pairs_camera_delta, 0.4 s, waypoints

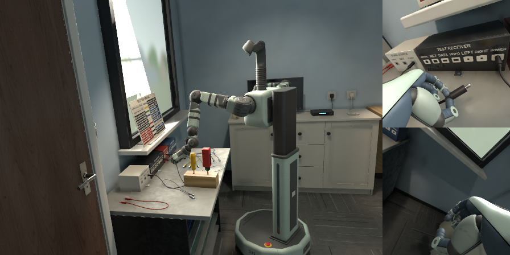R 432 -106 2440, -1 99 11, -83 -7 55, 9, tips 15 24 90, 14 55 92, 5 37 62, -8 34 56. L -105 237 1866, -16 74 65, 89 -19 43, 0, tips 14 -29 90, 16 -44 91, 6 -37 54, -8 -36 48. Base. Camera 739, -8 -96 -25

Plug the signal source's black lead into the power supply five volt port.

R: position x=+0 y=+0 z=+1 thumb thumb_x=+0 thumb_y=+0 thumb_z=+0 index index_x=+0 index_y=+0 index_z=+0 middle middle_x=+0 middle_y=+0 middle_z=+0 ring ring_x=+0 ring_y=+0 ring_z=+0 | L: position x=+7 y=-20 z=+54 rotation rx=-2.6 ry=-25.0 rz=-6.7 thumb thumb_x=+1 thumb_y=-9 thumb_z=-4 index index_x=+1 index_y=+7 index_z=-3 middle middle_x=+0 middle_y=+0 middle_z=-1 ring ring_x=+0 ring_y=+1 ring_z=+0 | base forward=+0 left=+0 turn_left=+0.0
